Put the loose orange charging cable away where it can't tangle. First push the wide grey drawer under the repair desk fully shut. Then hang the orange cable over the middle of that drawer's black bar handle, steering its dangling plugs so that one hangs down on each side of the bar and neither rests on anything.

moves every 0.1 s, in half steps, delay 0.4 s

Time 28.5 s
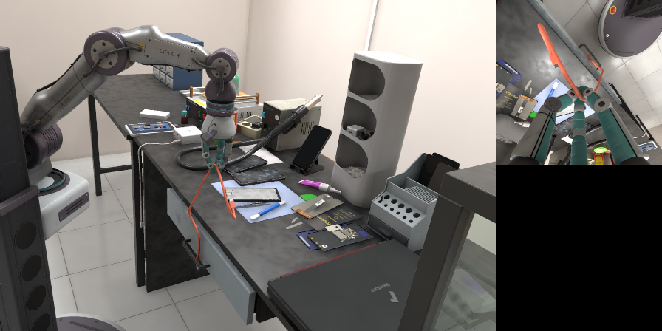C524 R493596463499600500427499568000t500496625i504502626m496502626e436535466

R488542489500540500500
R488546489500540500500
R486552490500540500500
R487556492500534500500
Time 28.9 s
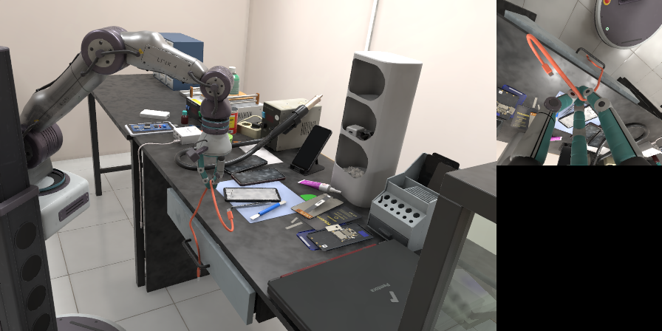C524 R491605460499600500449499586000t500496625i504502626m496502626e435534465

R487560495500530500500
R485562496499530498500
R481564496499532498500
R474562498500536500500
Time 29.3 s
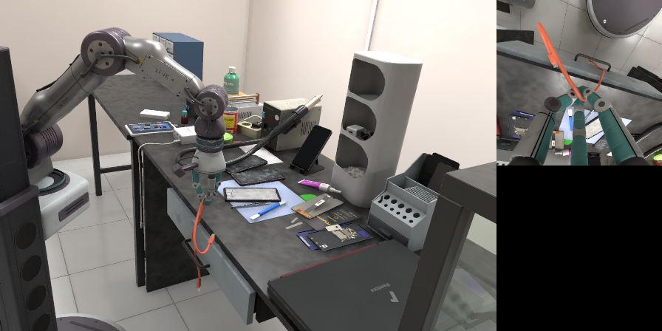C524 R488616458499600500473500596000t500496625i504502626m496502626e436535463

R471558500500538500500
R468554500500540500500
R468552500500542500500
R470550502500542500500
